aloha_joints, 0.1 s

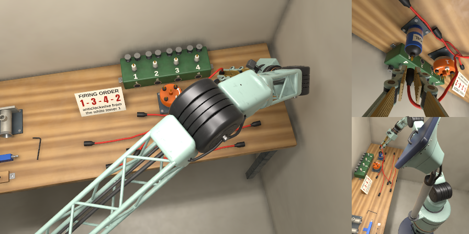R joints 2 64 68 46 66 51, 973 196 196, -11 67 -74, -98 -18 -1, 19. Torso joints 258. Base. Camera 405 -203 1438, 23 29 -93, 77 -64 0
[0.031, 1.121, 1.192, 0.810, 1.160, 0.892, 0.11, 0.258, 0.000, 0.000, 0.000]

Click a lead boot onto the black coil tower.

[0.033, 1.137, 1.188, 0.816, 1.158, 0.882, 0.00, 0.258, 0.000, 0.000, 0.000]
